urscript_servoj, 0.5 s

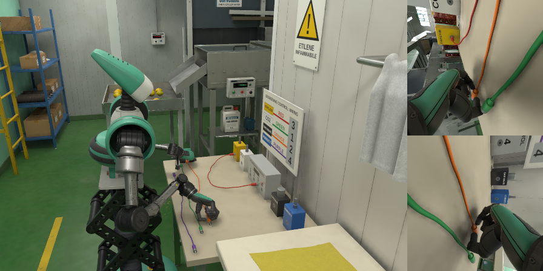R joints -4 33 -41 125 -38 -94 28, 340 -242 5, 1 -71 -71, 100 2 -1, 9, tips 17 30 105, 18 65 107, 6 43 73, -10 40 65, -22 39 59. L joints -23 42 -9 125 -24 -74 24, 354 399 5, -1 71 -71, -100 -2 1, 10, tips 18 -29 106, 18 -65 107, 6 -43 73, -10 -40 65, -21 -39 59. Torso joints 290. Base. Camera 52 -1428 879, 21 91 -35, 98 -22 -1
servoj([-0.0774, 0.5730, -0.7139, 2.1762, -0.6616, -1.6487, 0.4821]) # right
rq_move(230) # right
set_thumb([0.017, 0.030, 0.105]) # right
set_index([0.018, 0.065, 0.107]) # right
set_middle([0.006, 0.043, 0.073]) # right
set_ring([-0.010, 0.040, 0.065]) # right
set_little([-0.022, 0.039, 0.059]) # right
servoj([-0.3928, 0.7270, -0.1568, 2.1796, -0.4193, -1.2867, 0.4149]) # left
rq_move(229) # left
set_thumb([0.018, -0.029, 0.106]) # left
set_index([0.018, -0.065, 0.107]) # left
set_middle([0.006, -0.043, 0.073]) # left
set_ring([-0.010, -0.040, 0.065]) # left
set_little([-0.021, -0.039, 0.059]) # left
set_torso([0.290])
set_base([0.000, 0.000, 0.0000])

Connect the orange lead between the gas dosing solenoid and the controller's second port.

servoj([-0.0804, 0.5733, -0.7133, 2.1628, -0.6614, -1.6356, 0.4925]) # right
rq_move(220) # right
set_thumb([0.017, 0.027, 0.107]) # right
set_index([0.017, 0.066, 0.108]) # right
set_middle([0.006, 0.044, 0.074]) # right
set_ring([-0.010, 0.040, 0.066]) # right
set_little([-0.021, 0.039, 0.059]) # right
servoj([-0.3894, 0.7221, -0.1631, 2.1654, -0.4263, -1.2756, 0.4204]) # left
rq_move(221) # left
set_thumb([0.018, -0.027, 0.107]) # left
set_index([0.018, -0.067, 0.108]) # left
set_middle([0.006, -0.043, 0.074]) # left
set_ring([-0.010, -0.040, 0.066]) # left
